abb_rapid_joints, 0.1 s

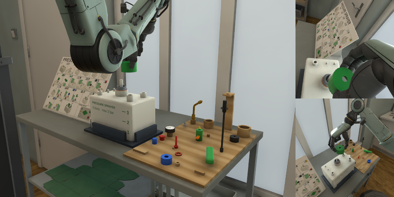R joints -66 16 108 33 -101 -32, 158 499 279, -15 -8 -99, -43 90 -1, 51, tips 19 21 149, 31 90 150, 8 91 150, -14 52 67. Torso joints 813. Base. Camera 301 -458 385, -7 97 -24, 100 7 -1
MoveAbsJ [-66.4,15.8,107.9,33.1,-101.5,-32.4], vmax, fine, tool0;
g_MoveTo 50.7;
Set_thumb [19.4,20.9,148.7];
Set_index [31.1,90.5,150.0];
Set_middle [8.3,91.1,149.6];
Set_ring [-14.3,51.6,67.2];
Set_torso [812.6];
Set_base [0.0,0.0,0.0];

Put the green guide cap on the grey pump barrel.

MoveAbsJ [-68.7,19.2,101.4,36.7,-103.4,-40.4], vmax, fine, tool0;
g_MoveTo 36.3;
Set_thumb [20.7,40.0,145.7];
Set_index [29.8,80.3,148.8];
Set_middle [8.2,82.4,147.6];
Set_ring [-13.8,51.2,67.4];
